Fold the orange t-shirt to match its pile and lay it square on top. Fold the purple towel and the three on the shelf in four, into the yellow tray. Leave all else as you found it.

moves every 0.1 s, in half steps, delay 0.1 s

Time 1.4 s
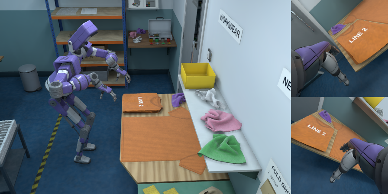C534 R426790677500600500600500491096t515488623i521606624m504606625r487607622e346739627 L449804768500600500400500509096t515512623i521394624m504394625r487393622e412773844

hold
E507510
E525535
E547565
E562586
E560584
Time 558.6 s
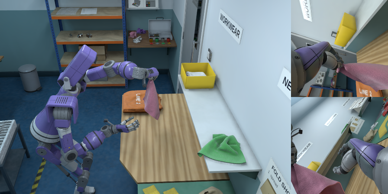C534 R483782598580468551548482414049t515515624i521579625m504579625r487580622e374818554 L514722637499577563412530462000t512459624i522450626m503449627r488453622e441709649

R501496516512506503500e511502525 L500506504506498502500
R501496514510506502500e511502519 L500506504506498502500
R499496514510506502500e511502517 L500506504506498502500
R500496510510506502500e511500515 L500504504504496502500
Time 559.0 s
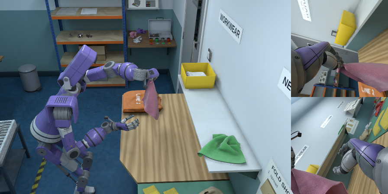C534 R483781601583466544544490411049t515515624i521579625m504579625r487580622e376819559 L514723638496574567413530462000t512459624i522450626m503449627r488453622e442710648

R500498510510504502500e511500513 L500504502504498502500
Re508500506 L500502502
R500500502
hold
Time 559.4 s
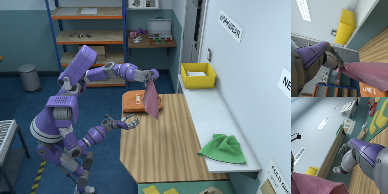C534 R483781602584465541542495409049t515515624i521579625m504579625r487580622e378819561 L514724639495573568413530462000t512459624i522450626m503449627r488453622e442711647

hold
hold
hold
hold
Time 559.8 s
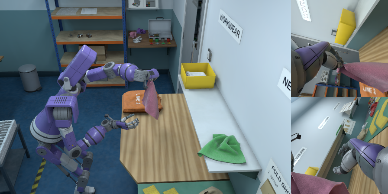C534 R483780602584465541542495409049t515515624i521579625m504579625r487580622e378819561 L514723639495573568413530462000t512459624i522450626m503449627r488453622e442711647

hold
hold
hold
hold
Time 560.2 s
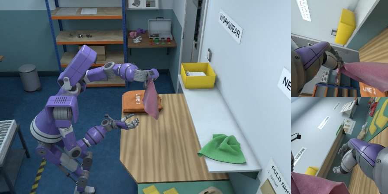C534 R483780602584465541542495409049t515515624i521579625m504579625r487580622e378819561 L514723639495573568413530462000t512459624i522450626m503449627r488453622e442711647

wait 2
R500500502t500503500i500497500m500498500r500497500e506498498 L500500498498496498500
R500500502500502502500t500504500i500495500m500496500r500495500e510498494 L500500498496494496500
R500500504t500504500e512498493 L498502498496494494500
R498500504498504500500t500504500i500499500m500500501e512500493 L498502498496494494500
